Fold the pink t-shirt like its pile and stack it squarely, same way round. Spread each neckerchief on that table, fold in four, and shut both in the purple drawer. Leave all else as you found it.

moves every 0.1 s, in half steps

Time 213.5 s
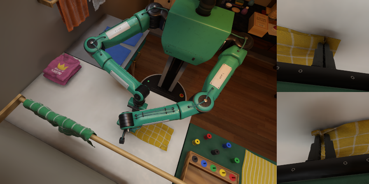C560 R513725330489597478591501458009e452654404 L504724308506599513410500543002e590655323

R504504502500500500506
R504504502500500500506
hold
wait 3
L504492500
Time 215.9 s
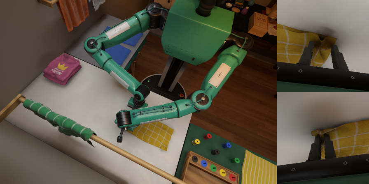C560 R513725330489597478591501458009e452654404 L501722310506599513409500542038e588654325

hold
L502502501
hold
hold
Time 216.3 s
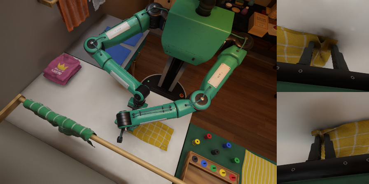C560 R513725330489597478591501458009e452654404 L501724309506599513409500542039e587655325

hold
L502500501
L504502502
L504504502
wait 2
L504504500502500501496
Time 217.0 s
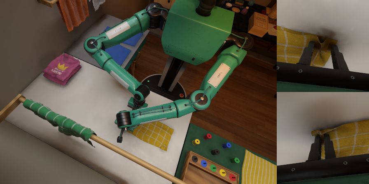C560 R513725330489597478591501458009e452654404 L501724310506599513409500542038e587655325

L507504499
L509504500500500500496
hold
L504504500502500501496
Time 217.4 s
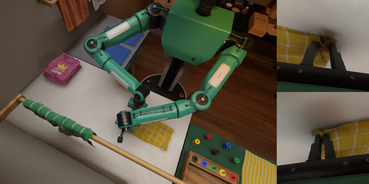C560 R513725330489597478591501458009e452654404 L502724309506599513409500542027e588655325

hold
hold
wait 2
L504504500500500500496
L507504499
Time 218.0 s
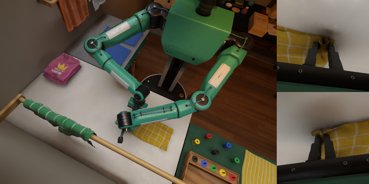C560 R513725330489597478591501458009e452654404 L502724309506599513409500542023e588655325

L507504499499500502496
L507504499
hold
hold
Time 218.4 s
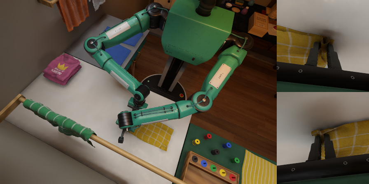C560 R513725330489597478591501458009e452654404 L503724309506599513409500542019e589655324

L507504499502500501496
L510504498
L507504499500500500496
L507504499
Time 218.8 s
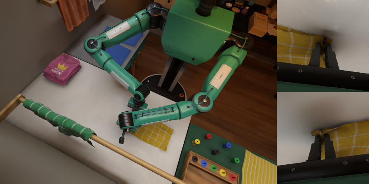C560 R513725330489597478591501458009e452654404 L504724309506599513409500542011e590655323

hold
hold
hold
L504504500501500498497
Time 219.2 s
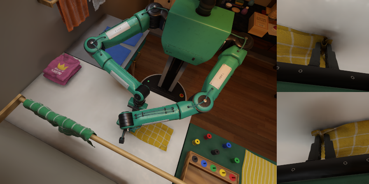C560 R513725330489597478591501458009e452654404 L504724309506599513409500542009e590655323

L507504499
hold
hold
L504506500500500500497
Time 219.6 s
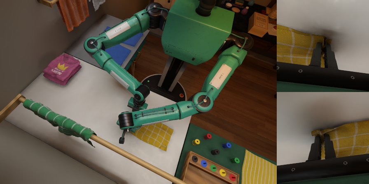C560 R513725330489597478591501458009e452654404 L504724308506599513409500542004e590655323

hold
hold
R506498501501500498500 L508500498
R510492498 L513494498502500501497
R514486496 L515486497
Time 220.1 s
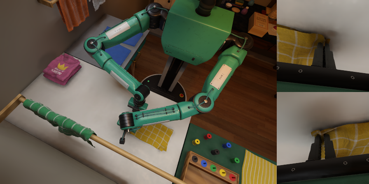C560 R514725330490597479591500458009e452654404 L505724308506599514409500542003e591655322

R516480495 L516478495
R520476492 L520474492500502500506
R523472492 L523472492
R526468489 L526470489501500503500
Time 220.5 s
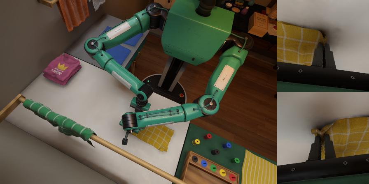C560 R517721329490597478591500458009e454652400 L508720307506599514410500543003e596653319

R532466487501500503500 L532466487
R534466487503500504500 L535466485501500503500
R535466485503500504500 L534466484503500504500
R534466484502500505500 L533466486503500504500
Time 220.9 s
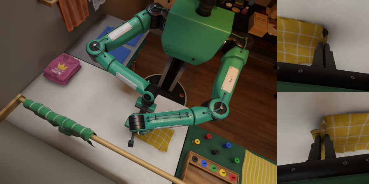C560 R523714326488597480591502458009e458649393 L514713303504599514410497543003e604651313

R533464486502500505500 L533464486503500504500e535484480
R535464485503500506500 L534464487503500506500e536486479
R537466486503500506500 L535464485505500507500e544490481
R535470485502500508500 L536470483505500507500
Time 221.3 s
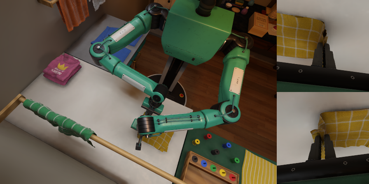C560 R532705322484597482590507458009e465645385 L522704299499599517410492543003e614648308

R533476486504500509500 L534478484504500509500
R534488487504500509500 L533490486504500509500
R535500485504500509500 L533500486504500509500
R533514486504500509500 L533512486505500507500
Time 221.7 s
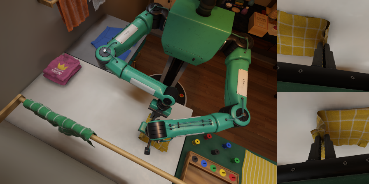C560 R538703318478596484590514458009e474643376 L528702296493598520411485542003e624649305

R533522486502500508500 L531520485505500507500
R532528487502500508500 L530528486504500509500
R532530487502500508500 L529532488502498508500
R530530486502500508500 L529530488502500508500
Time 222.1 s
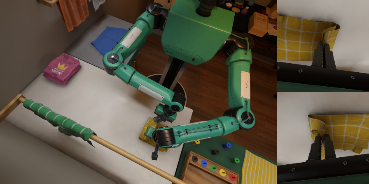C560 R545708315472595487589521459009e483645370 L535707293487597523412479542003e633654304

R529526488502500508500 L529526488502500508500
R529524488503500506500 L527522487502500508500
R529522488503500506500 L527522487503500506500e527512501
R526520489503500506500 L526520489503500506500
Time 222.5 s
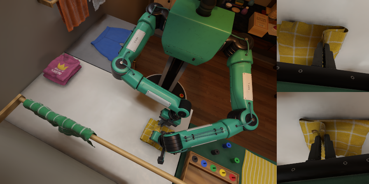C560 R552715311466593490587528459009e493647365 L542713289481595525413472541003e641658304

R525518491502500505500 L525520491503500506500
R523518492502500505500 L524520490502500505500
R520516492 L518516492503500504500
R514510496 L512508495
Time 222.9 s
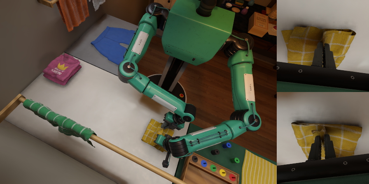C560 R557719309462592492586532460009e501649362 L547718287477593527414467540003e646661305

L504502500
R498498504500500500500
R498498504
hold
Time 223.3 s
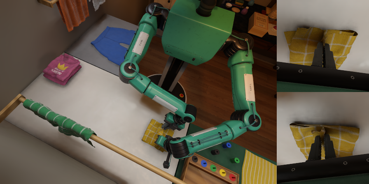C560 R558719309462592492586532460009e501650362 L548719286477593528414467540003e647661305

hold
L498496504
L495496504
R498498504
hold
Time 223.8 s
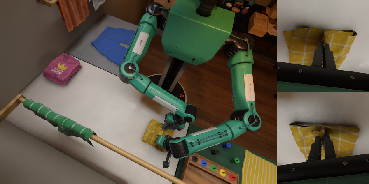C560 R558719309462592492586532460009e501650362 L547718287477593528414467540003e646661305

hold
hold
R505502498 L507500499
R511504497502498501500 L513504498
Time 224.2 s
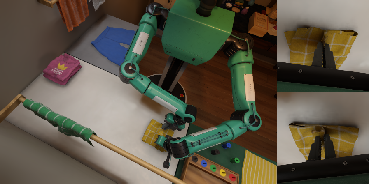C560 R558720308462592492586532460009e502650361 L548719286477593528414467540003e647661305

R516504495501498503500 L515506497499498502500
R519502494 L516506495497498501500
R516502495498500499500 L516504495498500499500
R515502497497500496500 L515504497499500497500
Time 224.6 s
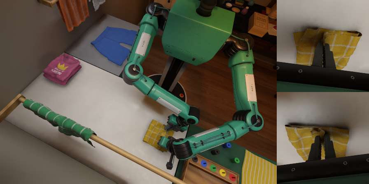C560 R562721307461592492586532460009e506650360 L552720285477594527414468540003e650662305

R512502495497500496500 L513504498497500496500
R509500496498500495500 L510502498497500496500
R505500498 L507498499499500497500
L502498501
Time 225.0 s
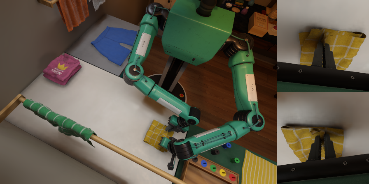C560 R564722306464593491587530460009e507651360 L554721284479594526414470540003e651662305

hold
hold
R498496504497500496540 L500496504498500495540
R497494505495500493540 L498496504494500490540
R493494505493500487537 L495494504493500487539
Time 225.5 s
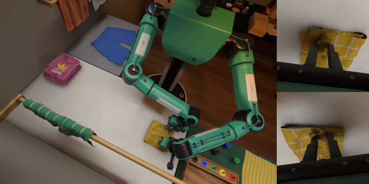C560 R564721306466594489587527459034e505651360 L554721284483595524413474541033e649661305

R494496503492500485500 L495494504493500487500
R494496503492500485500 L497496505492500485500
R495494504492500485500e469514515 L497496505492500485500
R495494504494500486500 L495494504492500485500e468480496
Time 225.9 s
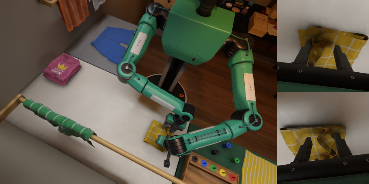C560 R563720306477596484590514458050e497653364 L553720285493598519410485542050e644658304

R494496506494500486500 L496494503492500485500
R495494504493500487500 L497494505493500487500
R494494503494500490500 L499496506497500489500
hold
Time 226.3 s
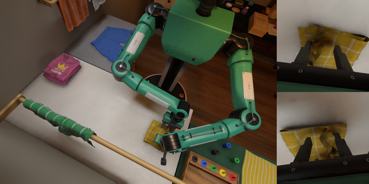C560 R562720307486597480591504458050e491654367 L553720285503599515409496542050e639655303

L499498502499500497500
L500498500498500499500
hold
hold
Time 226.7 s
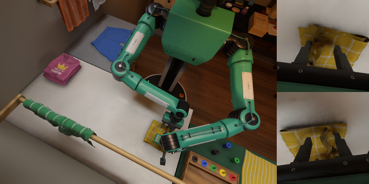C560 R561720307487597480591503458050e491654367 L552719285504599515409498542050e639655303

hold
R503504504499502497500 L501502503
R505508503498502495500 L502506501499500497500
R506510501498500495500 L504508500497500496500
R507508499 L504506500
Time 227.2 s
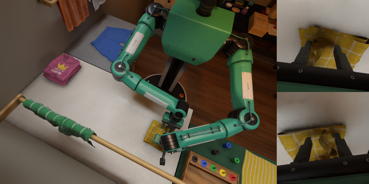C560 R562721307489597479590501457050e491656368 L553721285505599514409499542050e638655304

R513504498 L513504498
R521502495498500499500 L520502492
R528500490 L526500489
R530500486 L532500487
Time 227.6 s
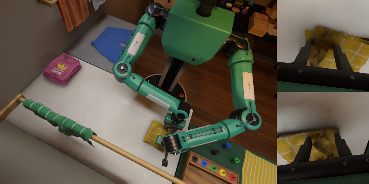C560 R566722306490597478590500457050e494657366 L556722284506599514409499542050e641655303

R532498487 L532500487
R529500488 L529500488
R526498489 L526498489
R525498491 L525498491
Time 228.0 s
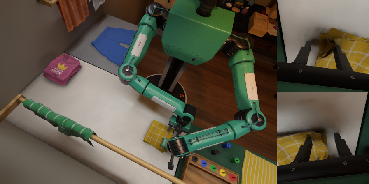C560 R573723302490597478590500457050e501657363 L563722280505599513409499542050e647655303

R528498490 L528498490
R528498490 L529498488
R523496492 L523496492
R514496494 L514496494
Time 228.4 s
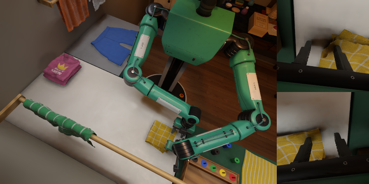C560 R579723299490597478590500457050e507657361 L569722277505599514409499542050e652655303

R505490498 L505490498e499490497
R502484501 L501484503
R498474504 L498474504
R498468504 L498468504
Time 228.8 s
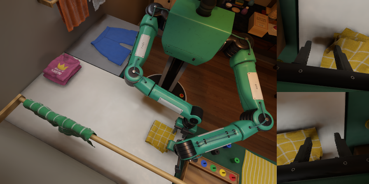C560 R580720299490597478590500457050e507655361 L570720277506599513409499542050e653653303

R496462503e493490501 L498462504
R495462504 L498462504
R497476505 L496474503
R498492504
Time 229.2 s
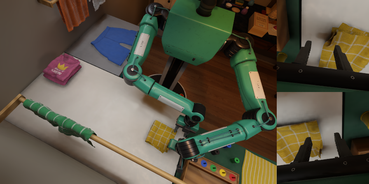C560 R579713299490597478590500457050e506652360 L569712277505599513409499542050e653650302

hold
hold
B500500499
B500500489
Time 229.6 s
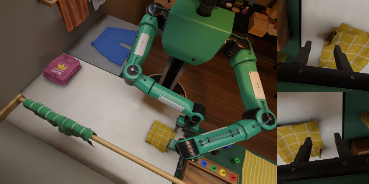C560 R579713299490597478590500457050e506652360 L569712277506599514409499542050e653650302

B500500472
B500500457
B500500452
B500500459
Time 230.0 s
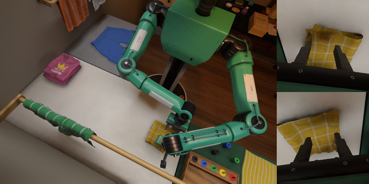C560 R566713302488597479586500449050e497652372 L554712281507599513414499551050e637650297

B500500474
hold
hold
hold
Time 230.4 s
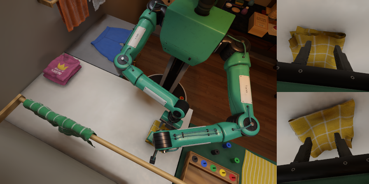C560 R557713304487597480583500444050e495652376 L544712284508599512417500556050e630650295

hold
hold
R492494511501506494505 L499496502500500500505
R482490520502510488500
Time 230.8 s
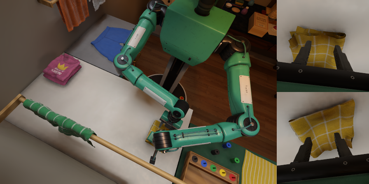C560 R556713305488597481581499442050e493653377 L544712284508599513417499556055e630650295

R476488524503512486500 L499494502
R473488524503514486500 L497494501
R473488524502516483500 L498494499
R472486523503516481500 L500492500
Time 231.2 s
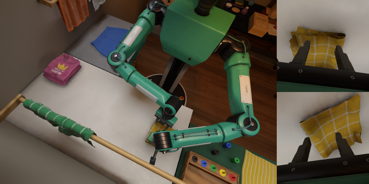C560 R551710310497599483574491434055e485655382 L544712283508599513417499556055e630650295

R469486524503516481500 L499492502
R464486524502518483500 L497492501
R460486524503518481500 L498490499
R459486526503518481500 L498488499
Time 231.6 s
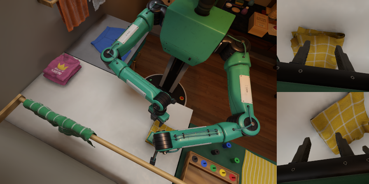C560 R543708314509598485563483424055e475657391 L543710283508599513417499556055e630649295

R457484525501520480500 L500490500
R456484524502520479500 L499490502
R450482526502520479500 L499488502
R450482526501520480500 L498486499
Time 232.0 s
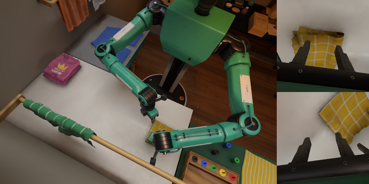C560 R533704319522596485548476416055e466660402 L543708283508599513417499556055e630648295

R447482524500522479500 L497484501496502503500
R443482522501522478500 L494484503493502505500
R435480520501524478500 L491482504486504509500
R432478516501526478500 L488480505483506511500
